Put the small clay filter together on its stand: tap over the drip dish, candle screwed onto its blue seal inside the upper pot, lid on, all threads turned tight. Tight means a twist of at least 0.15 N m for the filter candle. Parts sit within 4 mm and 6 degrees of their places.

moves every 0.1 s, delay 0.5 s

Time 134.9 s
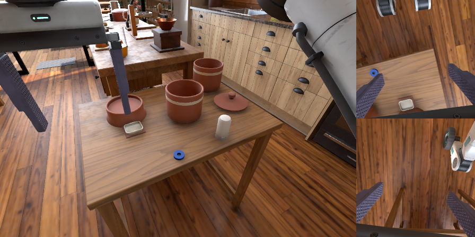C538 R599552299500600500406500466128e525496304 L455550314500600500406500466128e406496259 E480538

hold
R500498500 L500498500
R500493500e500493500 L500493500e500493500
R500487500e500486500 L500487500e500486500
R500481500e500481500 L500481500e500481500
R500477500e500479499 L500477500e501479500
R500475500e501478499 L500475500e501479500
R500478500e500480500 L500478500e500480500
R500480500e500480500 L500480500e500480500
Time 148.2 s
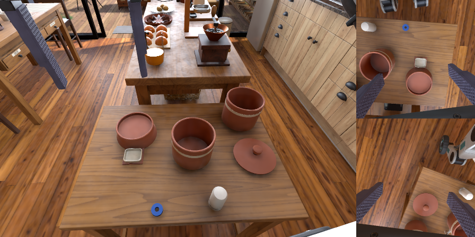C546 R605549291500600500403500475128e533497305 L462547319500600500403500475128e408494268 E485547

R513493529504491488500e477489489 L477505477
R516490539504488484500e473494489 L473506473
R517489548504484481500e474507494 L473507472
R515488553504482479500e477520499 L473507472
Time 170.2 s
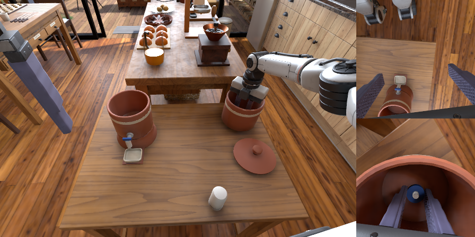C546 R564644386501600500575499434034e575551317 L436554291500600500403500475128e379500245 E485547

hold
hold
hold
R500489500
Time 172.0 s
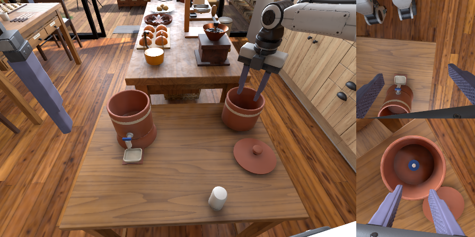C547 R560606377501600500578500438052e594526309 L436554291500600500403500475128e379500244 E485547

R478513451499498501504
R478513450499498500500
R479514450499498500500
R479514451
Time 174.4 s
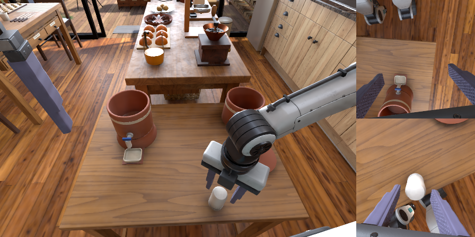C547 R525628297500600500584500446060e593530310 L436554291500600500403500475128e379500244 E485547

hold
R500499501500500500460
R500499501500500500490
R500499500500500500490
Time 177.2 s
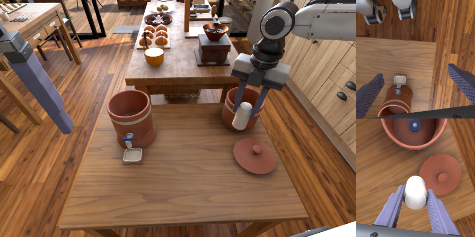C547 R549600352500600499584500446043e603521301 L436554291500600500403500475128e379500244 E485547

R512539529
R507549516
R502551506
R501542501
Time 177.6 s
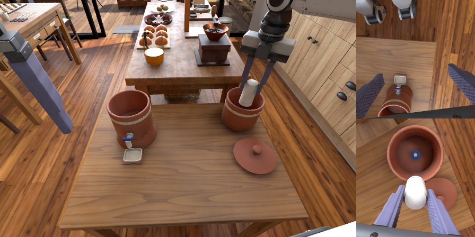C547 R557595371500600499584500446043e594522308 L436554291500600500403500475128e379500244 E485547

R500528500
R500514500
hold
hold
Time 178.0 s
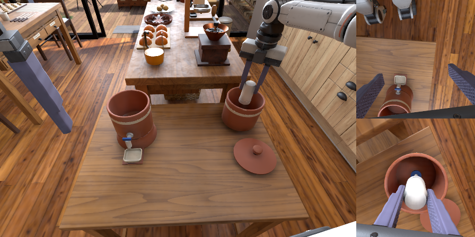C547 R564607386500600499584500446043e583531315 L436554291500600500403500475128e379500244 E485547

hold
R500504499
R500508499
R500510499
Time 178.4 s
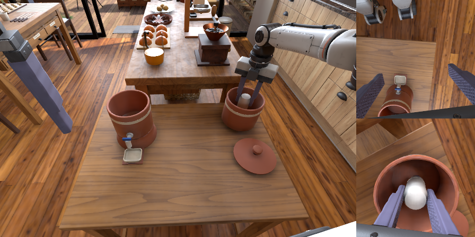C547 R564623386500600500584500446043e581538315 L436554291500600500403500475128e379500244 E485547

R500508500
R500505500
hold
hold
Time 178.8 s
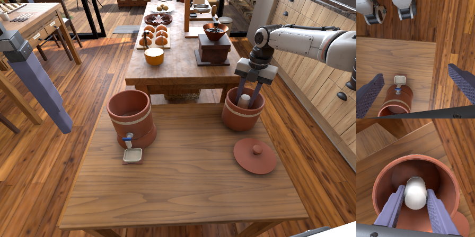C547 R564624386500600500584500446043e582538315 L436554291500600500403500475128e379500244 E485547

R499501500500516500500e498497502
R499501500500533500500
R499501500500544500500
R499501500500551500500e498497501
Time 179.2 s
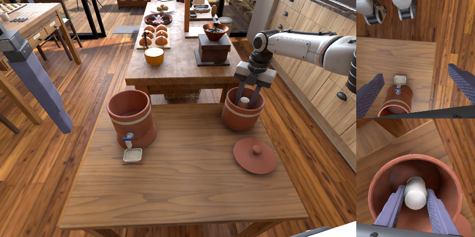C546 R564627386500600500584500446043e581540316 L436554291500600500403500475128e379500244 E485547

R499501500500554500500
R499501500500555500500
R499501500500555500500e498498501
R499501500500554500500
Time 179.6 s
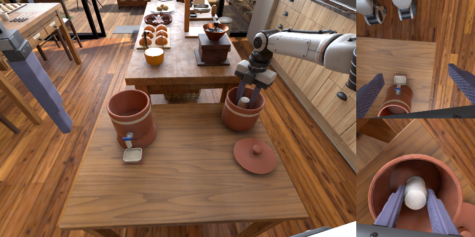C546 R564627386500600500568500427043e581539316 L436554291500600500403500475128e379500244 E485547

R499501500500554501500
R499501501500555500500e498498501
R499501501500555500500
R499501501500555500500
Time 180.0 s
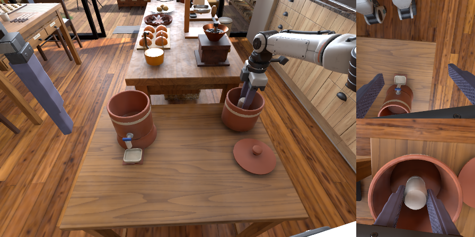C546 R564628386501600500484500401043e580539316 L436555291500600500403500475128e378500244 E485547

R499501501500555500500
R499501501501555500500
R499501501501554500500
R499501501501554500500
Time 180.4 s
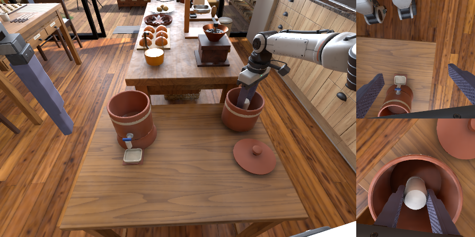C546 R564628386501600499416500445043e579538316 L436555291500600500403500475128e378500245 E485547

R500501501501555500500
R500501501501555500500
R500501501501555500500
R500501501500555500500
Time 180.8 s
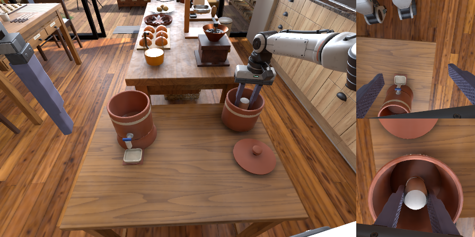C547 R564628386500600499403500525043e579538316 L436555291500600500403500475128e378500244 E485547

R500501501500555500500
R500501500500554500500
R500501500500554500500
R500501500500554500500
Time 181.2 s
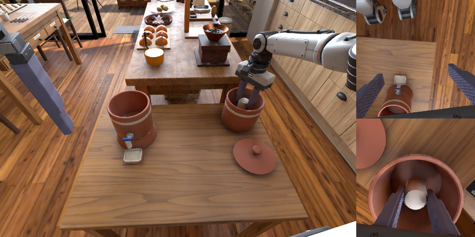C547 R564628386500600499444501583043e580538316 L436555291500600500403500475128e378500244 E485547

R500501500500548500500
R500501500500538500500e497497501 Le501500500
R500501500500522500500
R500501500500508500500
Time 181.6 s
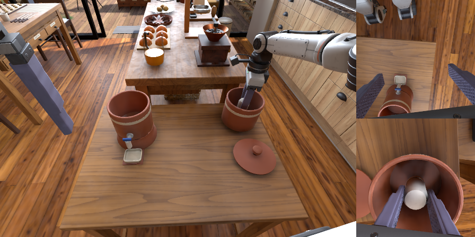C547 R564628386500600500534500594043e580539316 L436555291500600500403500475128e378500244 E485547

hold
hold
R500501500500499500510
hold
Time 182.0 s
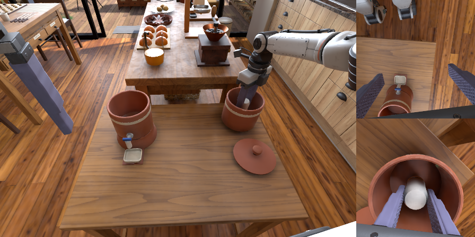C546 R564628386500600500584500555043e580538316 L436554291500600500403500475128e379500244 E485547

hold
hold
hold
hold
R500500501500498500500
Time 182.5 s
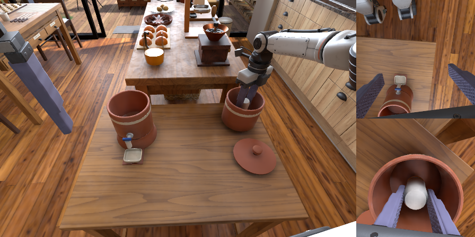C547 R564628386500600500585500552043e580537316 L436554291500600500403500475128e379500244 E485547

R500500501500489500500
R499500500500477500500
R500499500500463500500
R500500499500452500500
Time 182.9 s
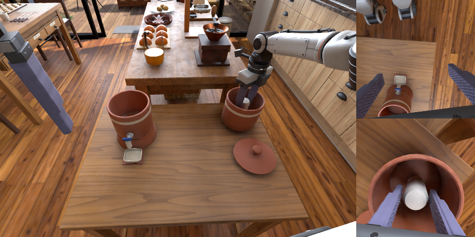C547 R564628386500600500585500552053e580537316 L436554291500600500403500475128e379500244 E485547

R501500500500447499500e501500500
R500500500500446500500
R499499500500446500500
R501500500500446500500
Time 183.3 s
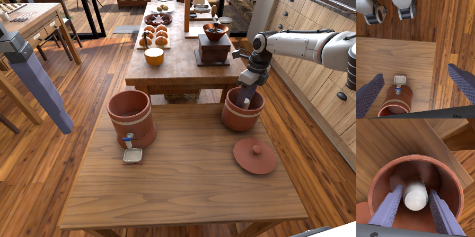C547 R564628386500600500569500572053e579538316 L436554291500600500403500475128e379500244 E485547

R500500500500446500500e500501501
R500500500500447500500
R499500500500447500500
R500500500500446500500e500500500
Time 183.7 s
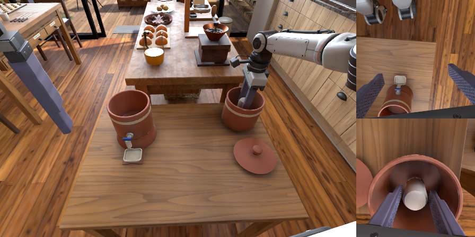C547 R564628386500600500497500600053e580539316 L436554291500600500403500475128e379500244 E485547

R501500500500446500500
R500500500500446500500
R500501499500446499500
R500500500500446499500e499501501
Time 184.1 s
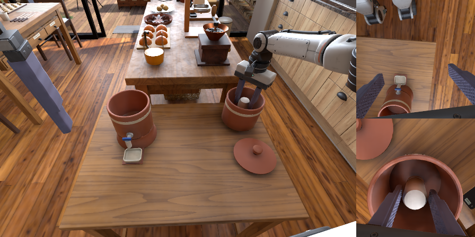C547 R564627386500600500432500573053e581539316 L436554291500600500403500475128e379500244 E485547

R500499501500446500500
R500499501500447500500
R500500500500447500500e500500500
R500500500500446500500
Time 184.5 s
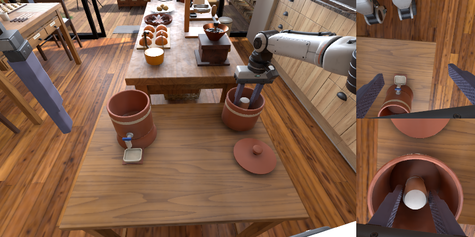C547 R564628386500600500401500489053e581540316 L436554291500600500403500475128e379500244 E485547

R500500500500446500500
R501501499500446500500
R500500500500446500500e500499500
R500500500500448500500
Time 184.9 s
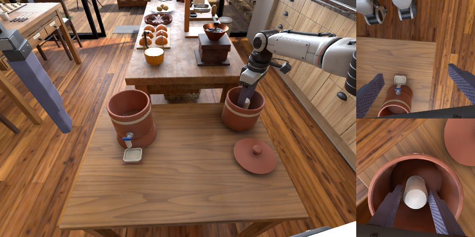C547 R564627386500600500432500427053e581541316 L436554291500600500403500475128e379500244 E485547

R500499501500458500500
R500500500500470500500
R500500500501484500500
R500500500500495500500
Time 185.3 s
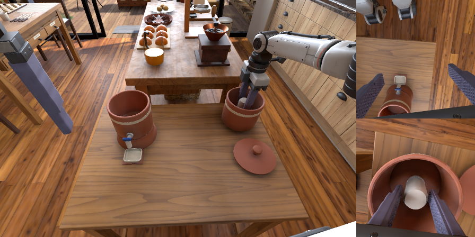C547 R564628386500600499518499402053e582542315 L436554291500600500403500475128e379500244 E485547

hold
R499500500500500500460
R500500500500500500460
R501500500500500500460
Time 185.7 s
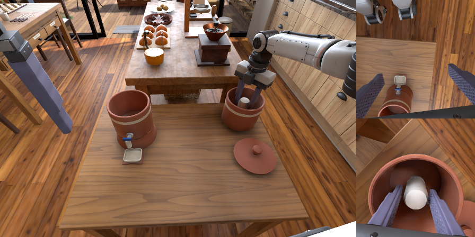C547 R564627386500600499566499424053e581542315 L436554291500600500403500475128e379500244 E485547

R500500500500500500460
R500500500500502500490
R500500500500512500490
R500500500500524500490
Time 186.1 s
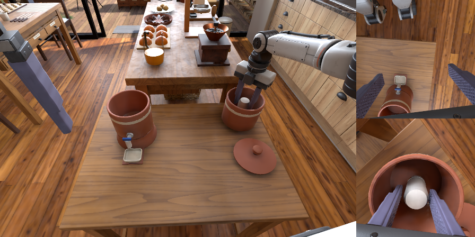C547 R564627386500600499569499428053e581542315 L436554291500600500403500475128e379500244 E485547

R500500500500538500500e500496499
R500500500500548500500
R500501500500553500500
R500501500500554500500
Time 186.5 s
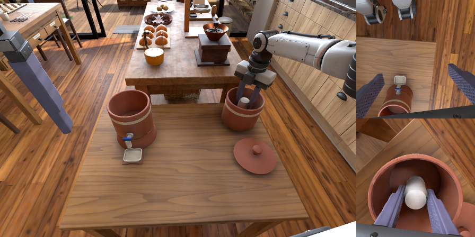C547 R564627386500600499567499425043e581542315 L436554291500600500403500475128e379500244 E485547

R500501500500554500500e500498500
R500501500500554500500
R500501500500554500500
R500501500500554500500e499497501
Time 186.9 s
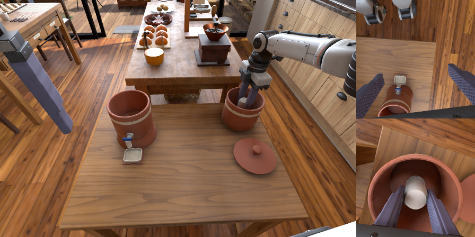C547 R564628386500600499511499401043e581542315 L436554291500600500403500475128e379500244 E485547

R500501500500554500500
R500501500500554500500
R500501500500554500500
R500501500500554500500e499497501
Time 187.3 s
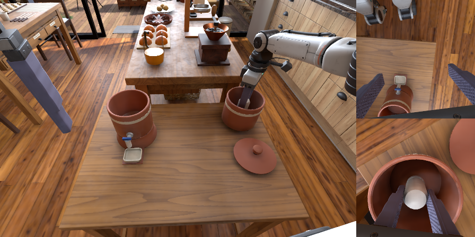C547 R564627386500600499435500424043e581541316 L436554291500600500403500475128e379500244 E485547

R500501500500554500500
R499501500500554500500
R499501500500554500500e498498502
R500501500500554500500
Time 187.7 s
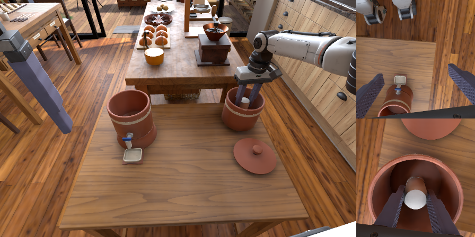C547 R564627386500600500400500496043e581541316 L436554291500600500403500475128e379500244 E485547

R500501500500554500500
R500501500500554500500e497498501 Le500500501
R499502500500554500500
R499502500500554500500
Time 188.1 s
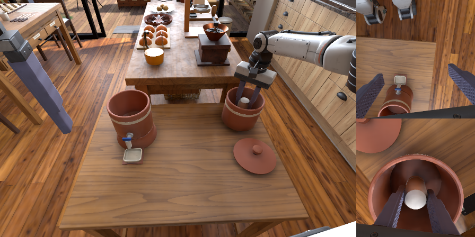C547 R564628386500600500430500571043e581540316 L436554291500600500403500475128e379500244 E485547

R499502500500554500500e497497502
R499502500500553500500
R499502500500543500500
R499502500500530500500
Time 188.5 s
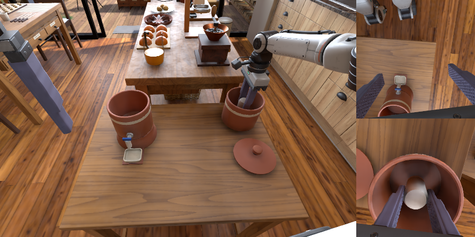C546 R564628386500600500504500600043e580539316 L436554291500600500403500475128e379500244 E485547

R499502500500516500500
hold
R499502500500501500500
hold
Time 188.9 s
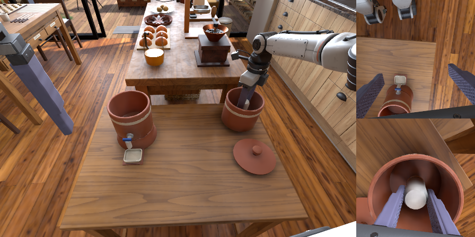C546 R564629386500600500574500567043e579538316 L436555291500600500403500475128e378500245 E485547

hold
R499502500500499500510
hold
hold
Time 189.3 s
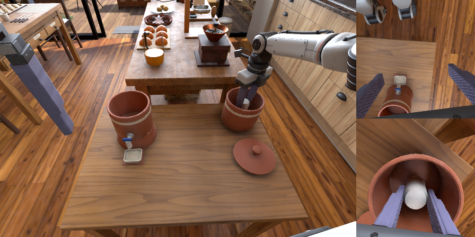C546 R564628386500600500587500550043e579538316 L436555291500600500403500475128e378500245 E485547

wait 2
R501500501
R501499501500498500500
R500499500500489500500
R500500500500476500500
R500500500500462500500e501500500
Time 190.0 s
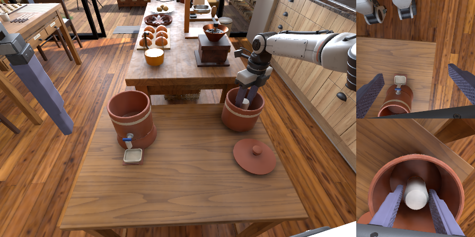C547 R564629386500600500587500550053e579538316 L436555291500600500403500475128e378500244 E485547

R500500500500452500500
R500499500500448500500
R501500499500447500500e501501500 Le501500500
R500500500500447500500
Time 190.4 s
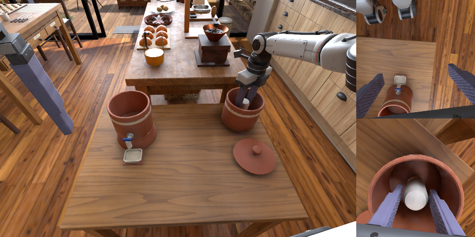C547 R564629386500600500583500556053e579539316 L436555291500600500403500475128e378500244 E485547

R499499501500446500500
R500500500499446500500
R501500500500447500500e500501501
R500500500500447500500
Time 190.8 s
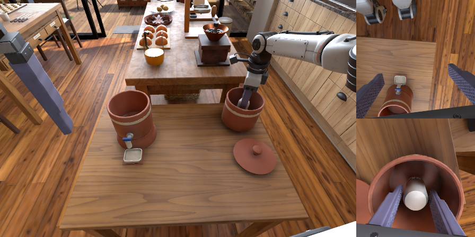C547 R564628386500600500539500592053e580539316 L436555291500600500403500475128e379500244 E485547

R500500500500447500500
R500501499500446500500
R500500500500446500500e500500500
R500499501500447500500
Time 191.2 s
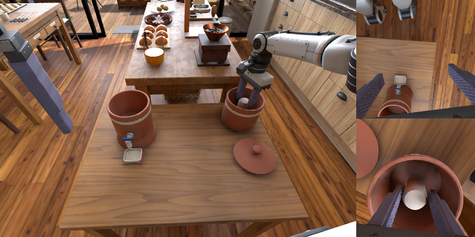C547 R564628386500600500451500587053e580540316 L436554291500600500403500475128e379500244 E485547

R500499501500447500500
R500500499500446500500
R500500500500446500500e500499499
R500500500500447500500
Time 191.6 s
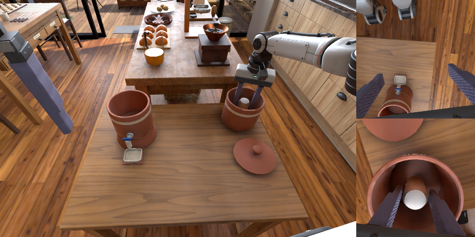C547 R564628386500600500403500524053e581541316 L436554291500600500403500475128e379500244 E485547

R500500500501447500500
R500500500501447500500
R501500500500446499500e500500499
R500500500500446499500
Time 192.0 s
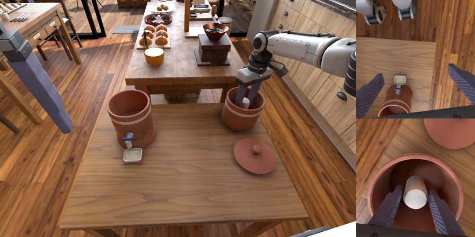C547 R564628386500600499416499445053e581541315 L436554291500600500403500475128e379500244 E485547

R500500501500449500500
R500500500500458500500
R500500500500470500500e500498500
R500500500500484500500
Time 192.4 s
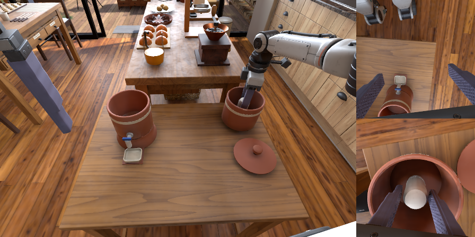C547 R564627386500600500482500402053e582542315 L436554291500600500403500475128e379500244 E485547

hold
R500500500
R501500500500500500460
R501500500500500500460
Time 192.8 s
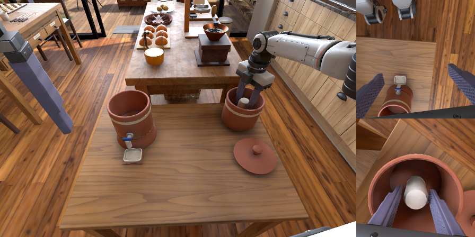C547 R564628386500600500554500416053e582543315 L436554291500600500403500475128e379500244 E485547

R500500500500500500460
hold
R500500500500500500460
R500500500500500500490
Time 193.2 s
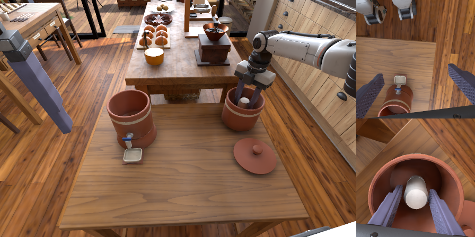C547 R564628386500600500565500424053e581542315 L436554291500600500403500475128e379500244 E485547

R500500500500502500490
R500500500500511500490
R500500500500523500500
R500500500500537500500
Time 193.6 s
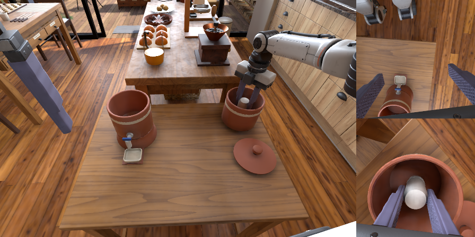C547 R564627386500600500565500424043e581542315 L436554291500600500403500475128e379500244 E485547

R500501500500548500500e499497500
R500501500500553500500
R499501500500554500500
R500501500500553500500
R500501500500553500500e499498501
